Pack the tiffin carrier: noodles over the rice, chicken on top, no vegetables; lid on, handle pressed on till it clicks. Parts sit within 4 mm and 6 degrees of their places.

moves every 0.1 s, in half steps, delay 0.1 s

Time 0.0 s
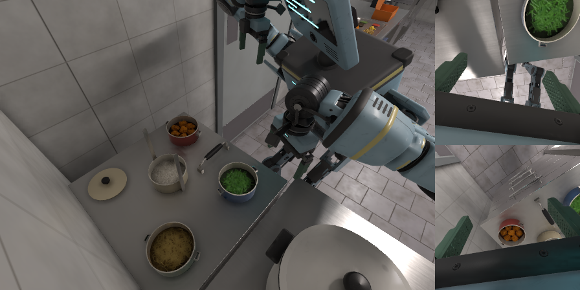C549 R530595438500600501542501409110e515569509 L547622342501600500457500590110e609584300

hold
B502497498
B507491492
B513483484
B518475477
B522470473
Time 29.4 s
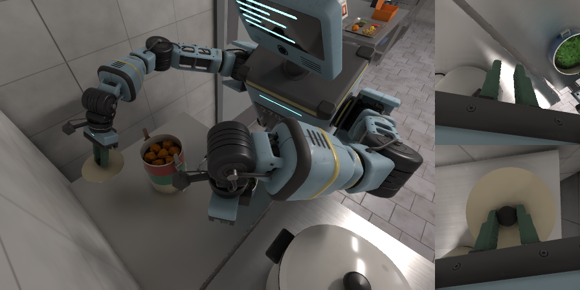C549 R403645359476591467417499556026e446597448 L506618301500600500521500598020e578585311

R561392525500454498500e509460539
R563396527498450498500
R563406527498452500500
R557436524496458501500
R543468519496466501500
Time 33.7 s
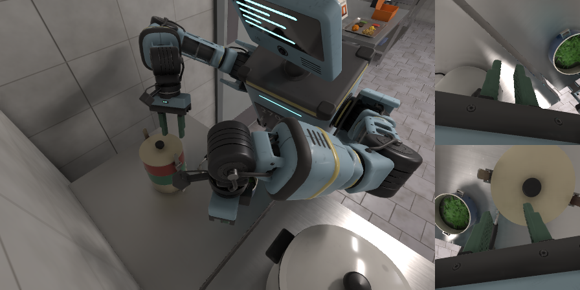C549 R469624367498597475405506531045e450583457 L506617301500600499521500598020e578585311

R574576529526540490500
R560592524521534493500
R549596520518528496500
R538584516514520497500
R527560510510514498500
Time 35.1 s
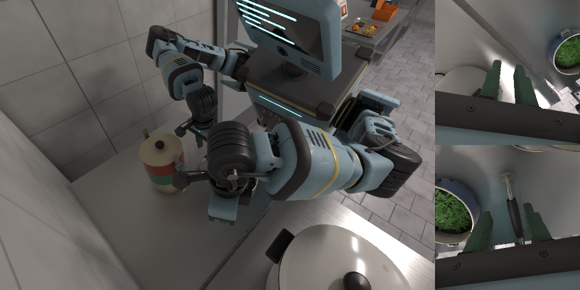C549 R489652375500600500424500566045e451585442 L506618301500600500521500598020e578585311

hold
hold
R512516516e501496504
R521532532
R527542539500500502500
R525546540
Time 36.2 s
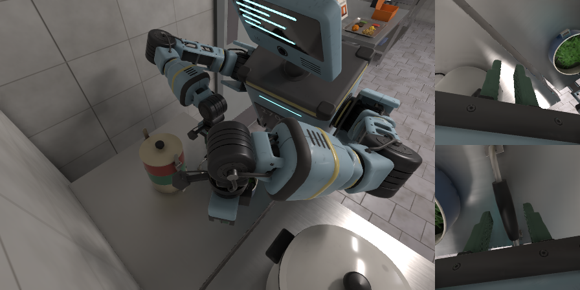C549 R496667385499600500424499565045e449590442 L506618301500600500521500598020e578585311

R500510500500500500460
R500502500500500500470
hold
hold
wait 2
R500468500e508478507
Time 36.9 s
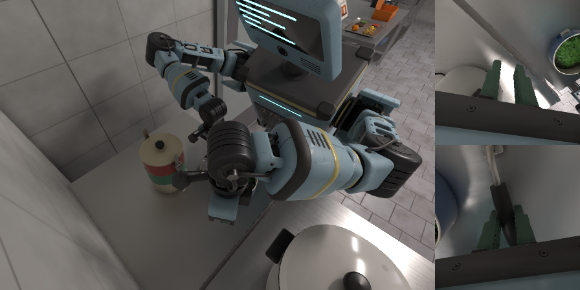C549 R496670385499600500424499565020e449591442 L506618301500600500521500598020e578585311

R500430500
R498396500
R496376501500502500500
R492368502502504500500e510468526
R482368504502510500500e500492520
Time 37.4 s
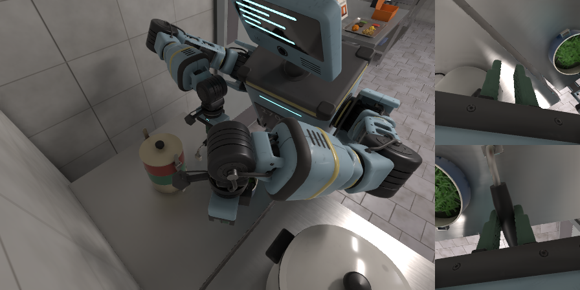C549 R496645385499600500425499566020e451582448 L506618301500600500521500598020e578585311

R459380509500526500500
R431396513500544500500
R403420517500562500500
R387448519500574500500
R380466520500580500500
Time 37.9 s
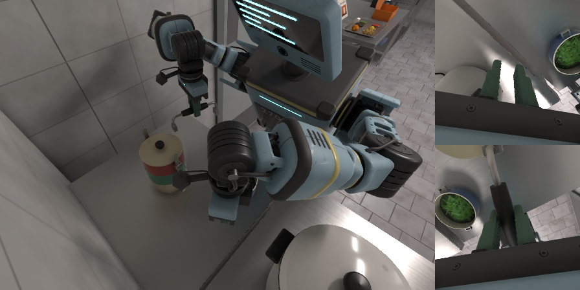C549 R479618388500600500456500590020e452579458 L506618301500600500521500598020e578585311

R380474520500578500500
R407482514500560500500e500502527
R437490510500542500500e503496514
R468494505500522502500
hold
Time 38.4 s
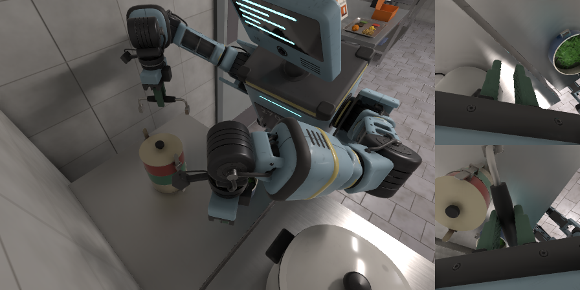C549 R454612393501600500510500599020e451580467 L506618301500600500521500598020e578585311

hold
R500502498500500500500
R499500494500504500500
R501496469500518500500
R503492440502536500500
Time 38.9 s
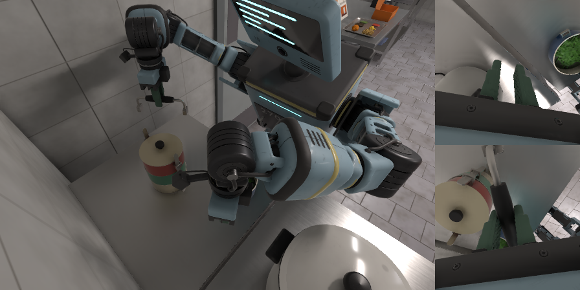C549 R453612392500600500514500599020e451580467 L505618301500600499521500598020e578585311

R504492417502548500500
R504492407500554500500
R504490407498554502500
R504492415500550502500
R503502438500538500500
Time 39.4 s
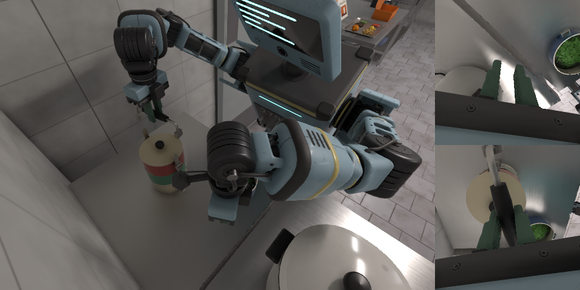C549 R454609369499600501557500583020e456574447 L506618301500600499521500598020e578585311

R502514463498522500500
R499524486498510500500
R500528498
R500530500
R500528500
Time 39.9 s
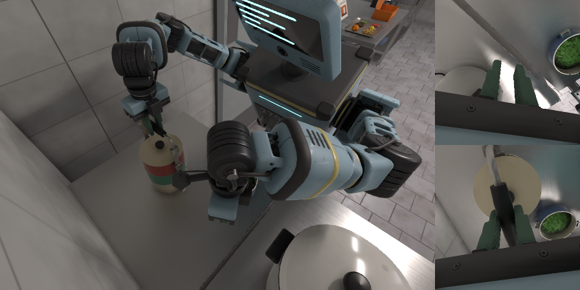C549 R454615362499600500568500573020e458574438 L505618301500600499521500598020e578585311

R500518500
hold
hold
R500506502
R500514500
R500520500
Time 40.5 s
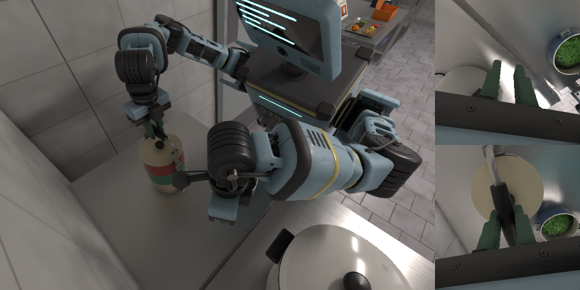C549 R455618362499600500568500573020e457576439 L506618301500600500521500598020e578585311

R500520500
R500528500
R500534500e495506503
R500534500
hold
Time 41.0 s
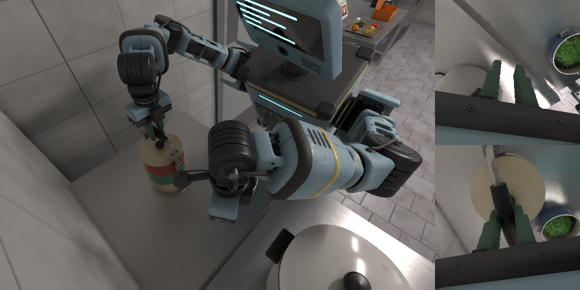C549 R454620362498600499568502573021e457576440 L506618301500600499521500598020e578585311

hold
R500518500
R500502500
R500496500
R500492500
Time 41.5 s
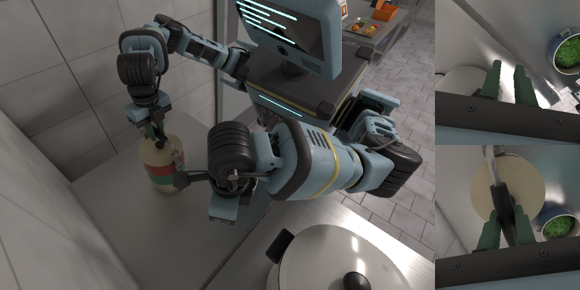C549 R454620362499600500568501573021e457576439 L506618301500600500521500598020e578585311

hold
hold
R502496502
R502498502500500500524
R500498500
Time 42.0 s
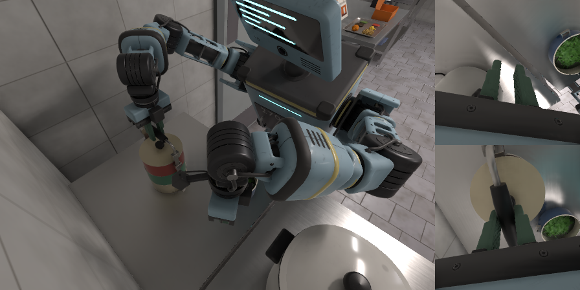C549 R454620362498600500568501573020e457576439 L505618301500600500521500598020e578585311

hold
R500502500502500500500
R500498500
R500474500
R500448502
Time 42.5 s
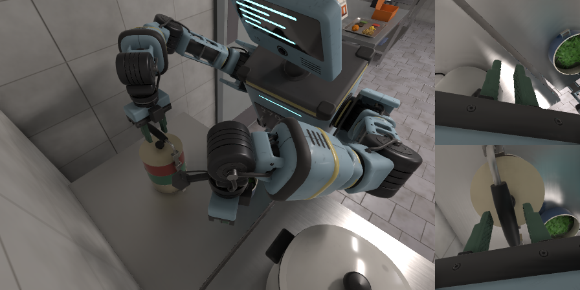C549 R454619362499600501568500573044e457576439 L505618301500600500521500598020e578585311

R493432508
R485426516
R470422529
R457422538
R461434535
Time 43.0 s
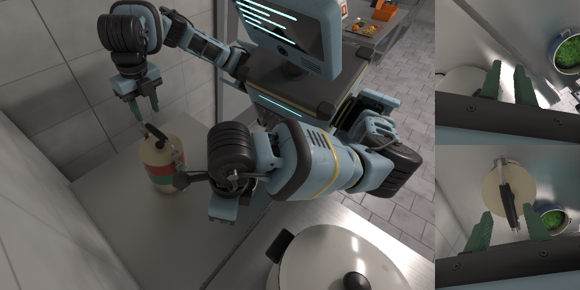C549 R450599367499600500568500573044e461571439 L506618301500600500521500598020e578585311

R473454526
R487478513
R495494503
hold
R500500500
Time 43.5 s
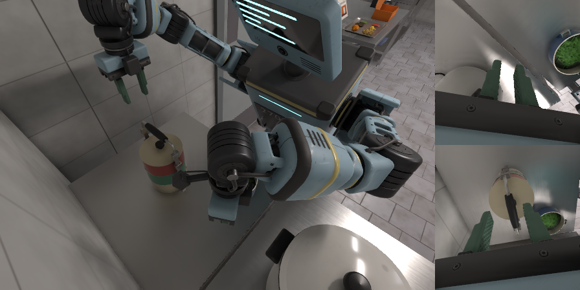C549 R445591372499600500568500573044e462568440 L506618301500600500521500598020e578585311

hold
hold
hold
hold
hold
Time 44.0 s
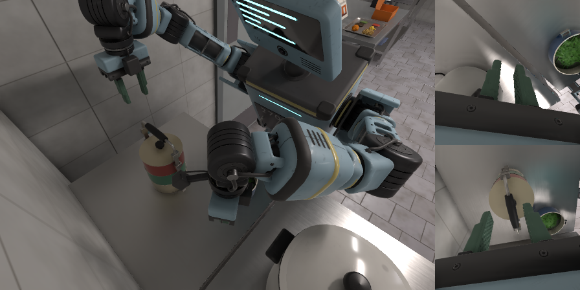C549 R445591372499600501568500573044e462568440 L506618301500600500521500598020e578585311

hold
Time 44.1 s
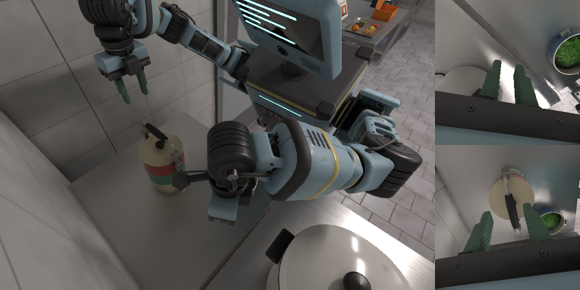C549 R445591372499600501568500573044e462568440 L506618301500600500521500598020e578585311

hold
hold
hold
hold
hold
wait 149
done
